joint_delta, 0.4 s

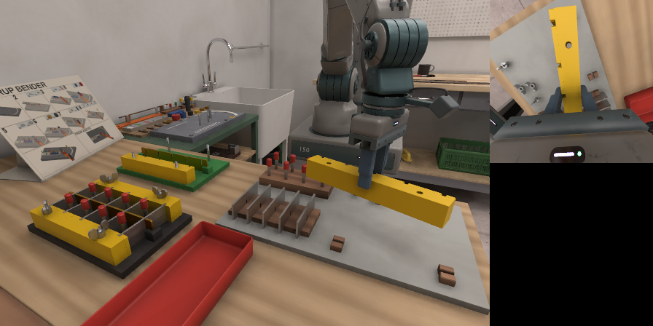R joints 2 30 26 102 -16 52 -37, 536 157 137, 0 0 -100, 93 -37 0, 35. Torso joints 505. Base. Camera 1043 167 371, -81 -43 -40, -46 89 -3

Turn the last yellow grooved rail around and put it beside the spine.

R543445458571544468587466 B500500500
